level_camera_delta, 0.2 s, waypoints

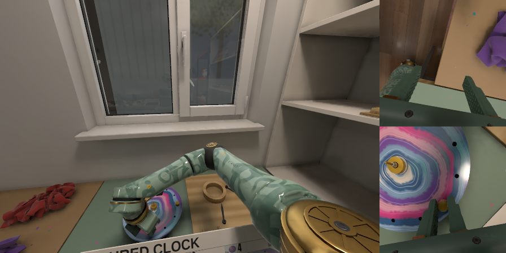R -143 505 302, 13 97 22, 87 0 -50, 16. L -566 392 -2, 0 100 -1, -17 1 99, 70. Base. Camera 574, 0 35 94, 100 0 0

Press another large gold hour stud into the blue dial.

R500505500500500500492 L500500500 B500500500
